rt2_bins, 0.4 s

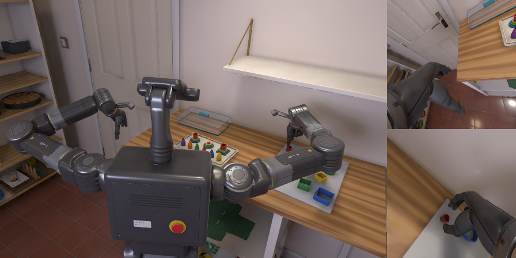R 564 -532 67, 0 1 -100, 93 -36 -1, 47, tips 15 16 124, 24 78 126, 6 78 125, -10 40 66, -21 39 60. L 447 270 136, 0 0 -100, -100 0 0, 96, tips 15 12 123, 21 -106 124, 4 -106 125, -13 -107 122, -28 -104 102. Base. Camera -617 -131 758, 87 5 -49, 8 -100 2

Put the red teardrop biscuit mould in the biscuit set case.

0 128 123 127 126 128 126 130 128 128 128 128 128 128 128 128 128 128 128 128 128 128 128 128 128 128 128 128 128 0 128 128 128 128 128 128 128 128 128 128 128 128 128 128 128 128 128 128
